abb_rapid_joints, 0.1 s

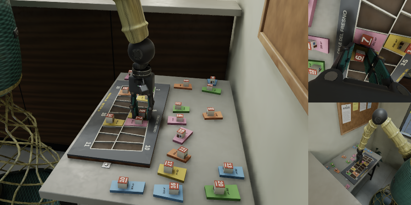R joints 134 -1 -8 120 27 -16 82, 621 -281 38, 1 1 -100, -92 39 0, 40. Torso joints 662. Base. Camera 457 -1090 541, 22 84 -49, 97 -24 1
MoveAbsJ [133.8,-1.2,-8.1,119.9,26.9,-15.6,82.2], vmax, fine, tool0;
g_MoveTo 40.2;
Set_torso [661.9];
Set_base [0.0,0.0,0.0];

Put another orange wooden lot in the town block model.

MoveAbsJ [135.2,-1.7,-8.5,120.3,26.8,-16.8,82.4], vmax, fine, tool0;
Set_base [0.1,0.0,0.0];
